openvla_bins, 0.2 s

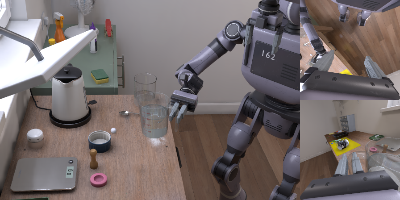R 92 65 1547, -40 64 -66, -92 -26 30, 17. L 392 -193 1487, -4 84 54, 76 37 -53, 94. Camera 1057, 4 -84 -53

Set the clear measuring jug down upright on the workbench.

130 149 139 129 122 123 1 128 128 128 128 128 128 255
